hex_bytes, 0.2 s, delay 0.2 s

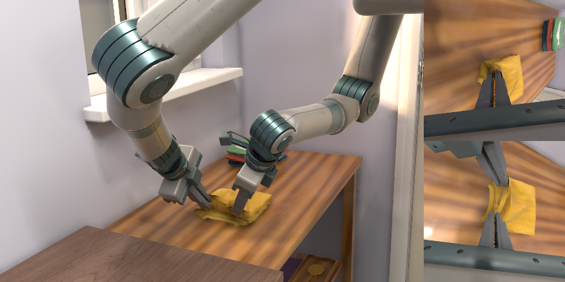R 39 461 1050, -26 83 49, 46 -34 82, 3. L -42 464 1104, 33 73 59, 36 -68 64, 5. Base. Camera 1285, -1 27 96, 100 5 0

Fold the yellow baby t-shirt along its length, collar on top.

800800800800800800FFF800800800800800800F2F800800800
